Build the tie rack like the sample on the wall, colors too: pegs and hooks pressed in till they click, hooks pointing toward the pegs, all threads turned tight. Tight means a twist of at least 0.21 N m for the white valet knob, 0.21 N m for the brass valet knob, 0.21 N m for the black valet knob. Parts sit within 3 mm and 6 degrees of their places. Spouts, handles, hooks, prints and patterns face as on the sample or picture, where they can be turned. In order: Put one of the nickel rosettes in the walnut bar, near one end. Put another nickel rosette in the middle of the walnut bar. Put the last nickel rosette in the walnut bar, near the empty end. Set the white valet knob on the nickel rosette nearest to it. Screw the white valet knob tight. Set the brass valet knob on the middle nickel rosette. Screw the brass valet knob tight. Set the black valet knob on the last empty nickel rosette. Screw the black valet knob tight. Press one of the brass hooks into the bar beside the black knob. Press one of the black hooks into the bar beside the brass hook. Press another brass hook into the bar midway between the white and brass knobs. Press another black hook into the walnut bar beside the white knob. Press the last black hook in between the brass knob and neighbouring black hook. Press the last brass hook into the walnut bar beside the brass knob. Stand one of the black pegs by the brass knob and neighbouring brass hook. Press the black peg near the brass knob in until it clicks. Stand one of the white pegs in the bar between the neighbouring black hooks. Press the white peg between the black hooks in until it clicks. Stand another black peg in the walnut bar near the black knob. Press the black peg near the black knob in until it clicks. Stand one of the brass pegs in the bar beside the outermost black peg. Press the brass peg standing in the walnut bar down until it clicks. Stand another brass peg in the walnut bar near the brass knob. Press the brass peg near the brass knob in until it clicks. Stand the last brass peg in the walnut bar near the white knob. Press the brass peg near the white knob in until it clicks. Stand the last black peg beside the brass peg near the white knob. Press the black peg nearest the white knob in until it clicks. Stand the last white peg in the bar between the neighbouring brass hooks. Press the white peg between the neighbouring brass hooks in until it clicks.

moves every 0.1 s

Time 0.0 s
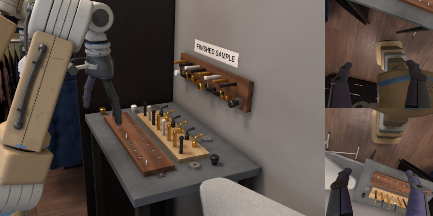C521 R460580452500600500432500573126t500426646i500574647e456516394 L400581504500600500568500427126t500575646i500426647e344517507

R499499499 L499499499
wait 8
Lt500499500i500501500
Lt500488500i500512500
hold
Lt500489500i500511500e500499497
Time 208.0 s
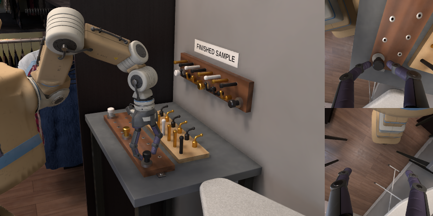C521 R408580382500600500559500581126t500426646i500574647e351517375 L488626479503600497571500570036t500527646i500474646e437532463

L500498499505480506500
L499499500501464502500
L498499501500457500500
L499498501500454500500
L499498500500454500500
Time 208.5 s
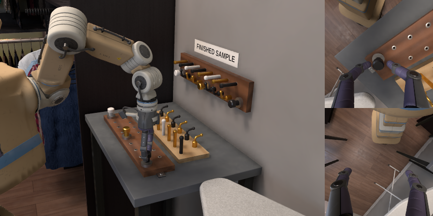C521 R408580382500600500559500581126t500426646i500574647e351517375 L488626479500600500508500600036t500527646i500474646e438531464

L499499500500454499500t500496500i500505500
L499499500500453499500
L499499500500458500500t500496500
L499498500500474500500t500496500i500505500
L499498500500494500500t500496500i500505500
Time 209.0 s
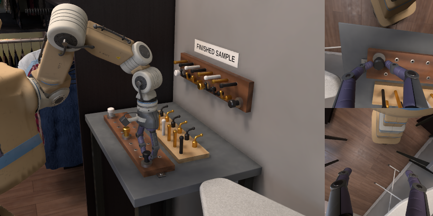C521 R408580382500600500559500581126t500426646i500574647e351517375 L488626479500600500445500584026t500522646i500479647e438530466

L498499500500508500500t500499500
L498500500500517500500t500496499i500506498
L499500500500532500500t500488496i500518493
L499499501500546500500t500482492i500527487e503503497
L499499501500553500500t500489496i500518493
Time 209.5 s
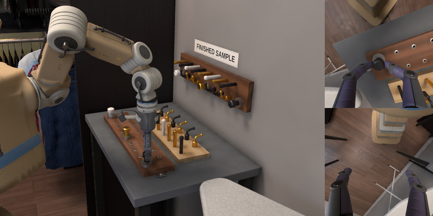C521 R408580382500600500559500581126t500426646i500574647e351516375 L488626479500600500498500600021t500519645i500481646e438531464

L499499500500555500500t500488496i500520492
L499498500500556500500t500487495i500523490
L499498501500556500500t500484493i500526488e502504497
L499498501500555500500t500482492i500528486e501499503
L499498501500554500500t500481492i500530485
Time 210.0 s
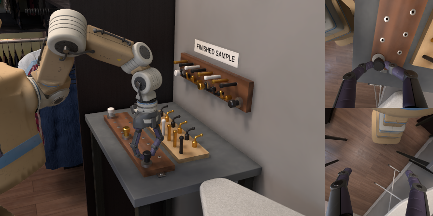C521 R408580382500600500559500581126t500426646i500574647e351516375 L488626479500600500586500552021t500519645i500481646e439532462

L499498501500555500500
L499498501500555500500e502499502
L499498501500555500500
L499498501500555500500e502502500
L500498501500554500500e501499503
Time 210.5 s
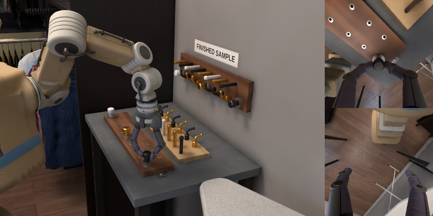C521 R408580382500600500559500581126t500426646i500574647e351516375 L488627479500600500588500453021t500519645i500481646e439533462

L500498501500555500500
L500498501500555500500e502502498
L500498501500554500500e501497503
L500498501499556500500
L500498501499556500500e502502499
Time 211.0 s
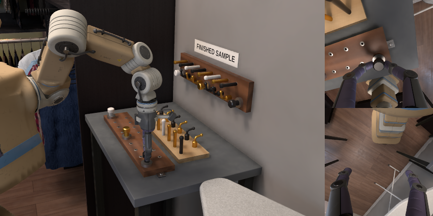C521 R408580382500600500559500581126t500426646i500574647e351516375 L488627479499600500504500400021t500519645i500481646e439533462

L500498501500555499500e500499502
L500498501500554499500
L500498501500555500500e502503499
L500498500500556500500e502499503
L500498500500555500500
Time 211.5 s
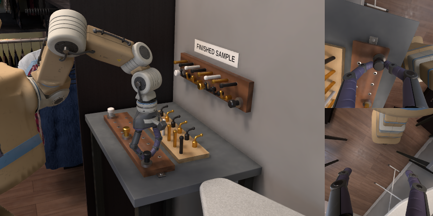C521 R408580382500600500559500581126t500426646i500574647e351517375 L488627479500600500417500444021t500519645i500482646e439533462

L500498500500556500500e502502499
L500498500500556500500e502501500
L500498500499552500500
L500498500500533500500
L499498500500511500500
